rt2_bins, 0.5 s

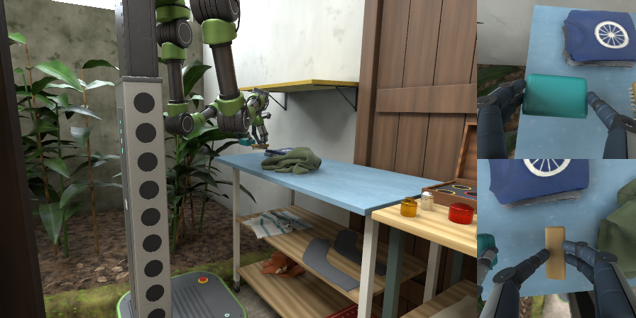R 493 175 901, 24 -1 -97, 1 -100 1, 19, tips 0 -19 145, 12 17 146, -12 19 146. L 501 335 896, 58 -2 -81, -3 -100 1, 90, tips 0 54 145, 12 -54 146, -12 -54 146. Base. Camera -284 -1055 1073, 46 87 -18, 88 -47 0

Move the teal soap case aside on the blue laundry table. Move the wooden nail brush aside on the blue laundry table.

0 126 142 85 128 134 130 245 128 128 128 128 128 128 128 128 128 127 141 86 129 129 136 102 128 128 128 128 128 128 128 128 128 128 128 128
